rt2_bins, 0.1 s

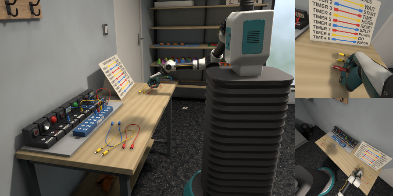R 493 -503 761, 19 33 -93, 86 -50 0, 0, tips 18 35 106, 19 57 107, 7 44 64, -10 41 57, -21 41 52. Base. Camera 397 1228 1307, 7 -94 -34, -100 -7 -3

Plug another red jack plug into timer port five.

0 124 123 142 117 132 131 254 128 128 128 128 128 128 128 129 127 128 128 128 128 128 128 128 128 128
